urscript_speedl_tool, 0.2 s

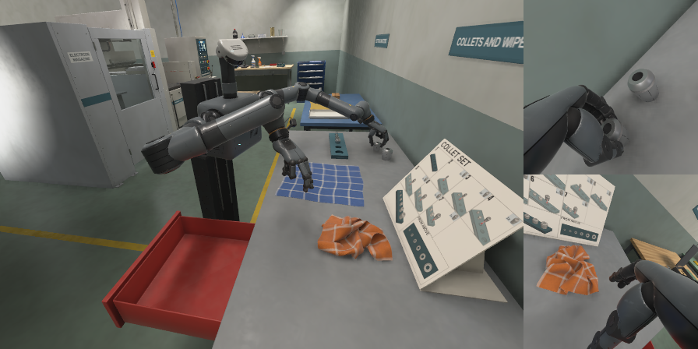R 92 391 676, 2 100 -3, 53 -3 -85, 96, tips 17 -13 122, 29 106 123, 6 107 125, -13 40 67. L 632 533 1280, 4 100 0, -92 4 40, 29, tips 16 -23 123, 26 -69 125, 6 -69 124, -13 -42 57. Base. Camera 1430, -2 48 88, 100 5 0

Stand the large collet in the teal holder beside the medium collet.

speedl(in_tool([0.000, 0.000, 0.000, 0.00, 0.00, 0.00]), a=5) # right
rq_move(0) # right
set_thumb([0.000, 0.000, 0.000]) # right
set_index([0.000, 0.000, 0.000]) # right
set_middle([0.000, 0.000, 0.000]) # right
set_ring([0.000, 0.000, 0.000]) # right
speedl(in_tool([0.026, 0.113, -0.086, 0.01, 0.01, 0.39]), a=5) # left
rq_move(215) # left
set_thumb([0.000, 0.000, 0.000]) # left
set_index([0.000, 0.000, 0.000]) # left
set_middle([0.000, 0.000, 0.000]) # left
set_ring([0.000, 0.000, 0.000]) # left
set_base([0.000, 0.000, 0.00])
